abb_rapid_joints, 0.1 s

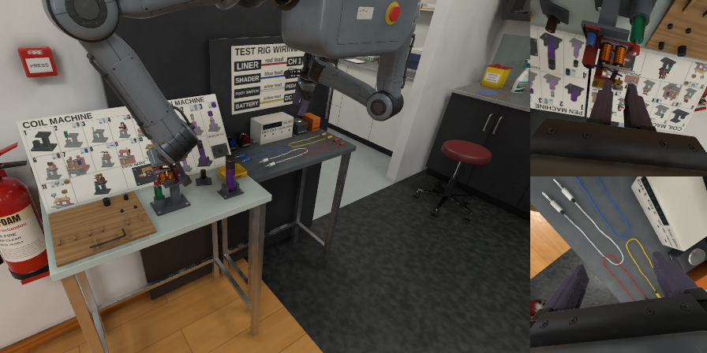R joints -10 4 -11 120 31 -99 95, 390 -218 1098, 19 8 -98, 91 -40 14, 94. L joints -25 84 -68 116 58 -15 63, 245 433 1066, 79 -1 -62, 0 100 -2, 21. Torso joints 712. Base. Camera -601 650 1523, 70 -50 -51, -56 -83 5
T_ROB_R: MoveAbsJ [-10.2,4.5,-11.0,119.9,30.8,-98.8,95.0], vmax, fine, tool0;
T_ROB_R: g_MoveTo 94.0;
T_ROB_L: MoveAbsJ [-24.7,83.6,-67.8,116.2,57.7,-15.5,62.7], vmax, fine, tool0;
T_ROB_L: g_MoveTo 20.8;
Set_torso [711.9];
Set_base [0.0,0.0,0.0];

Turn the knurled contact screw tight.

T_ROB_R: MoveAbsJ [-10.1,4.5,-11.0,119.9,30.8,-98.8,95.0], vmax, fine, tool0;
T_ROB_L: MoveAbsJ [-22.8,92.0,-65.8,123.2,45.3,-23.3,75.2], vmax, fine, tool0;
